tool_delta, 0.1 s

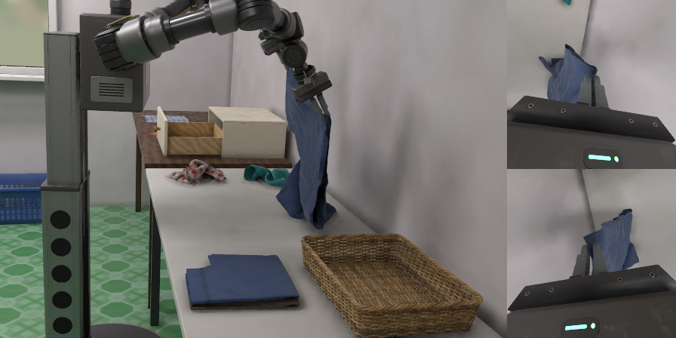R 232 260 1758, 50 86 11, -84 51 -19, 8. L 139 149 2180, 50 86 11, 83 -51 23, 3. Base. Camera 666, 1 24 97, 100 -6 0

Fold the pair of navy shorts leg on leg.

R501530511493500500497 L502470510507501500501 B500500500
